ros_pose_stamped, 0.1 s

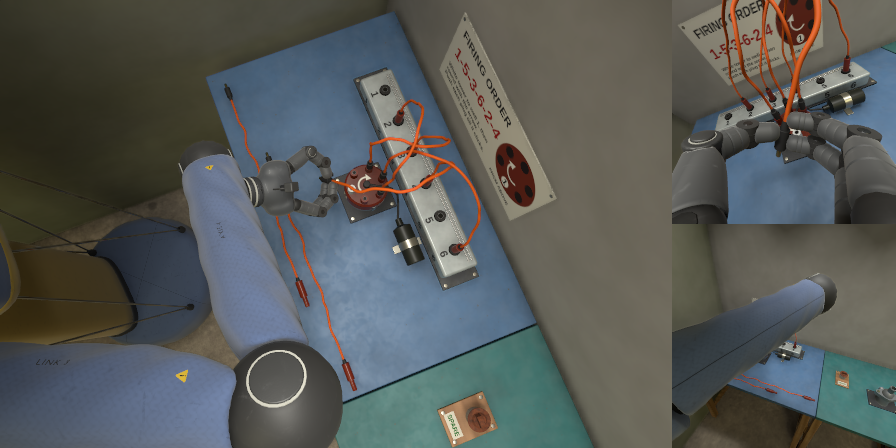R 771 -232 203, 85 -15 -51, -36 -87 -34, 6, tips 0 -16 158, 15 12 160, -15 13 160. Base. Camera 652 -466 1121, 9 15 -98, 88 -48 0
pose: {position: {x: 0.7709, y: -0.2319, z: 0.2032}, orientation: {x: -0.832, y: 0.251, z: -0.492, w: 0.057}}
gripper: {position: 0.0058}
thumb: {thumb_x: 0.0000, thumb_y: -0.0157, thumb_z: 0.1576}
index: {index_x: 0.0152, index_y: 0.0123, index_z: 0.1597}
middle: {middle_x: -0.0152, middle_y: 0.0129, middle_z: 0.1603}
base: {forward: 0.0000, left: 0.0000, turn_left: 0.000}

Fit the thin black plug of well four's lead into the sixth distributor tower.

pose: {position: {x: 0.7792, y: -0.2541, z: 0.1972}, orientation: {x: -0.811, y: 0.199, z: -0.549, w: 0.032}}
gripper: {position: 0.0000}
thumb: {thumb_x: 0.0000, thumb_y: 0.0042, thumb_z: 0.1446}
index: {index_x: 0.0152, index_y: -0.0054, index_z: 0.1497}
middle: {middle_x: -0.0152, middle_y: -0.0059, middle_z: 0.1493}
base: {forward: 0.0000, left: 0.0001, turn_left: 0.000}
